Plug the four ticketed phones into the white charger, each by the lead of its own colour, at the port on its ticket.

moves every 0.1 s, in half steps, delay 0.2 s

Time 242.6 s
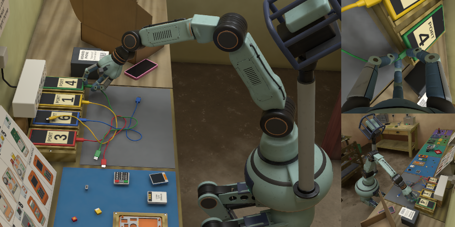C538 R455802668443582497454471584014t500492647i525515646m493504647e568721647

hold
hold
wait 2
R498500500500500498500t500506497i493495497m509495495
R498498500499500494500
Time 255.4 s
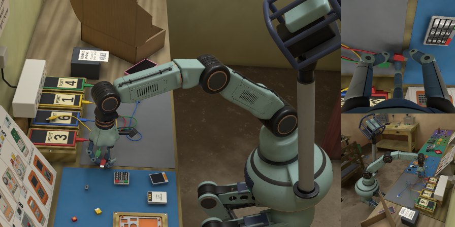C538 R474808576500600500460500408021t500481647i517509646m485508647e553741612

hold
hold
R500496500
R500492500500498500500
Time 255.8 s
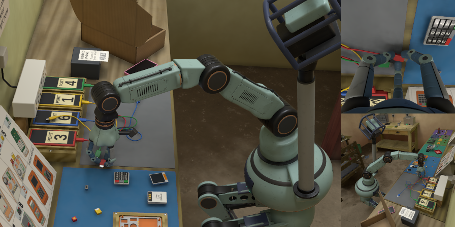C538 R474808576500600500460500408017t500483646i515507646m485508646e553741612

R508490503500494500500
R519490506500488500500
R533492513500480500500
R544496518500474500500
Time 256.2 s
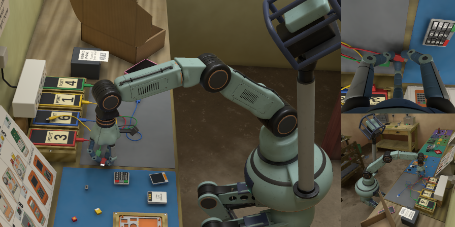C538 R475807577500600500463500407017t500483646i515507646m485508646e553740612

R552498520500468500500
R554498520500466500500
R554498522500466500500
R552500522500466500500
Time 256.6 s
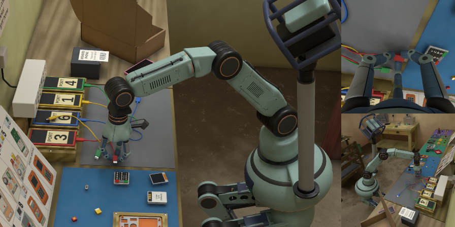C538 R485806581500600499483499401017t500483646i515507646m485508646e561730616

R548502518502470500500
R541504515502476498500
R527506510500484498500
R513508507500490500500
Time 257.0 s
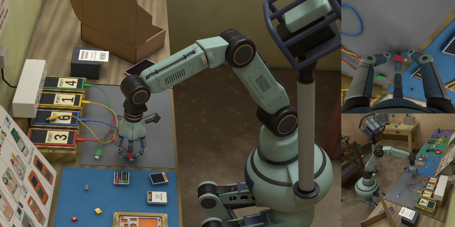C538 R496806585499600500507500400017t500483646i515507646m485508646e570721621

R504510502
hold
R500502500
hold
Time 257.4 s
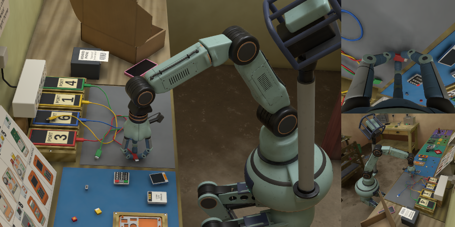C538 R499808586500600500514500401017t500483646i515507646m485508646e573719623

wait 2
Rt500501499i498500499m503499498
Rt500491500i507506500m494504499
Rt500485501i513509501m487508500
Rt500485501i513509501m486508501
Rt500492500m491505501
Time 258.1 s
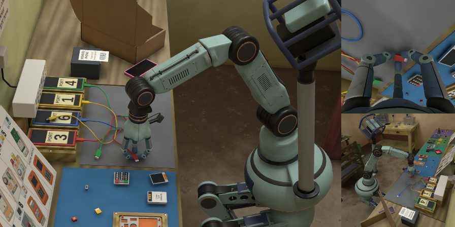C538 R499808586500600500514500401021t500481646i516508646m484509646e573719623

Rt500497500
Ri501501500
hold
hold
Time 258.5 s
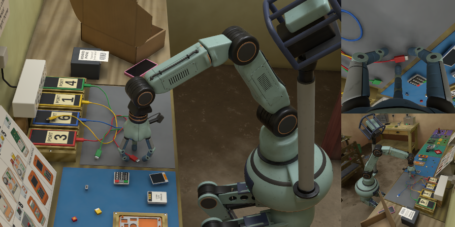C538 R499808586500600500514500401050t500467647i529517647m471517647e573719623

R500496500
R500490500
R500484500500504500500
R498482502500510500500
R498484504500518502500
R496488504502526504500
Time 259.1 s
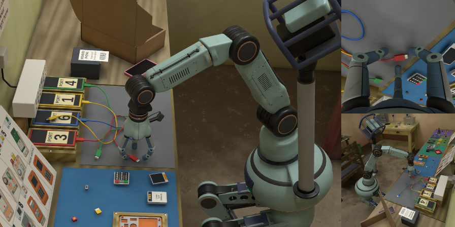C538 R499806586500600500512500401050t500467647i529517647m471517647e573719623

R496492504502532504500
R496494504502534502500
R497496506502534502500
R497496506502534504500
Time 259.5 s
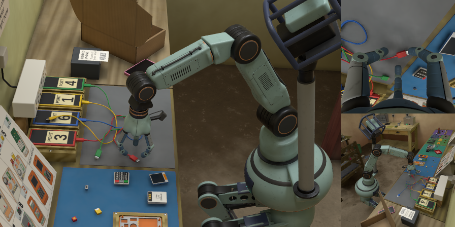C538 R498803587498600501494501400050t500467647i529517647m471517647e574718623

R497496506502532504500
R496496504502530502500
R496496502502522502500
R498498502502514500500
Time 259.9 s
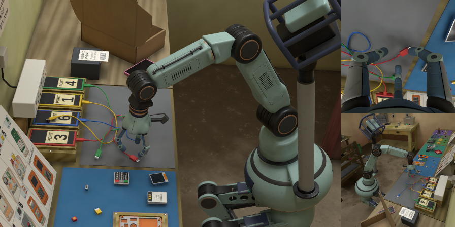C538 R497802588496600504469502405050t500467647i529517647m471517647e575718623

hold
hold
hold
R498502496500490502500
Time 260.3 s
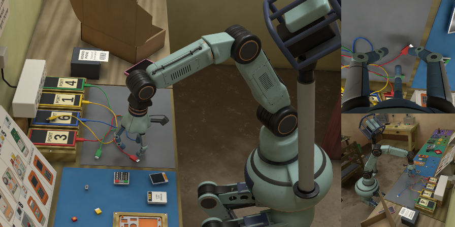C538 R497802589496600505457503410050t500467647i529517647m471517647e574718623

R495506492500480502500
R493510491500472500500
R493512491500470500500
R493512493500474500500
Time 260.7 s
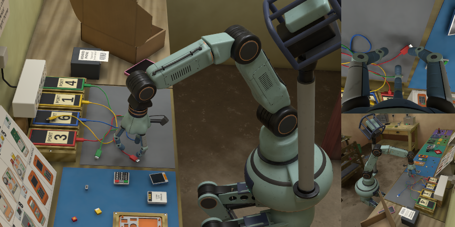C538 R496802588495600505464503407050t500467647i529517647m471517647e574718623

R496510494500482500500
R498510498
R500510500500498500500
R502506500
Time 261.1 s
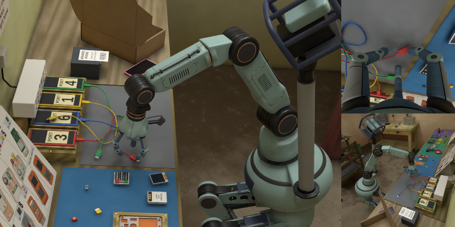C538 R495805586495600504482503402050t500467647i529517647m471517647e573719622

R502504498
R502504498
R502504498
R502504498
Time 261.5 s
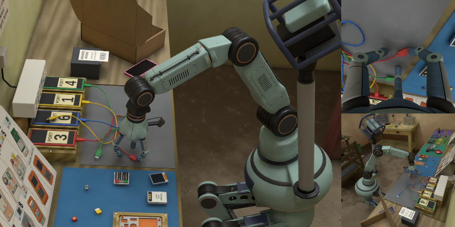C538 R495806586495600504483503401050t500467647i529517647m471517647e572719622

Rt500505500m504498500
R500504500
Rt500505500m504497500
Rt500505500m504497500
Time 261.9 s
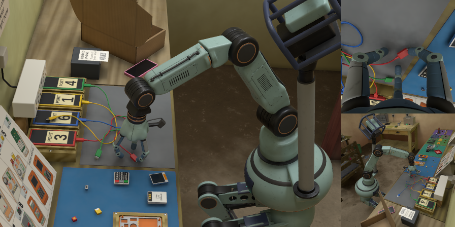C538 R495807586495600504483503401049t500468647i528517646m472516647e572719622

Rt500505500m504497500
R498504500500500500500t500505500m504498500
Rt500505500m505498500
R498504502500500498500t500505500m505498500
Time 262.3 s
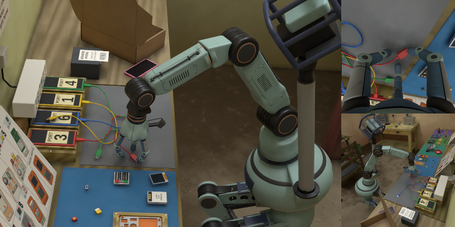C538 R495807586495600504483503401040t500475647i528517646m477513647e572719622

R500504502498500498500t500505500m504498500
R500504500498500498500t500505500m504497500
Rt500505500m504497500
R498504500500500498500t500505500m504497500
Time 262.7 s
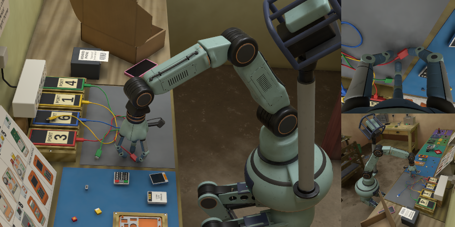C538 R495807586496600503483502401032t500481647i529517646m482510647e572720622

Rt500505500m505497500
R498504502498500498500t500505500m505498500
Rt500505500m505497500
Rt500500499m505497500
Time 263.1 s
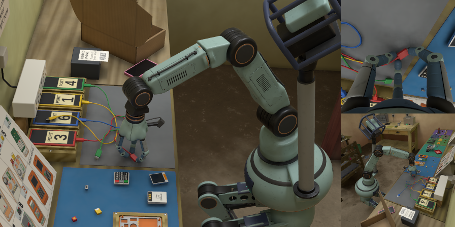C538 R495807586498600502484501401024t500488647i529517646m487507647e571720622

Rt500503499i498499500m503498499
Rt500507497i494496499m507496496
Rt500510496i489494497m510494493
Rt500511494i488493496m512493492
